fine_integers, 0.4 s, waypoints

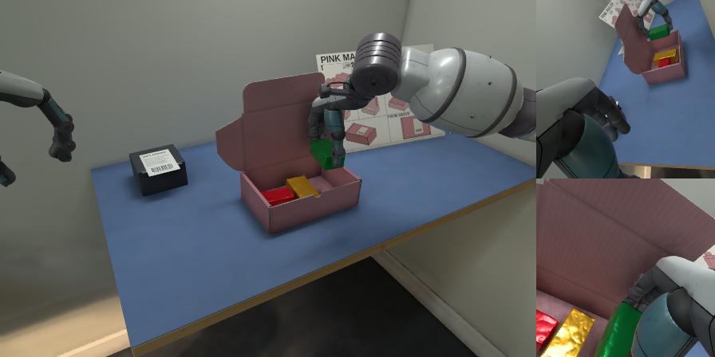R 857 -121 137, 0 1 -100, 99 -17 0, 80, tips 22 3 153, 30 103 154, 6 103 155. L 838 441 267, 1 0 -100, -47 88 -1, 61, tips 21 -17 153, 30 -99 155, 6 -99 154. Base. Camera 253 357 541, 74 -40 -54, -47 -88 0
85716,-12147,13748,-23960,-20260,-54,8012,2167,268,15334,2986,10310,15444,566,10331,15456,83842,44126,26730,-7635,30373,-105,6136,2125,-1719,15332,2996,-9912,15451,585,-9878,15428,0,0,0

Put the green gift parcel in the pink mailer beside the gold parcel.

85833,-11813,8977,-23933,-20426,-13,6564,2346,1670,15431,2977,9482,15391,571,9823,15378,83854,44113,26718,-7635,30375,-104,6148,2130,-1715,15335,2994,-9905,15462,586,-9950,15439,-3,9,3
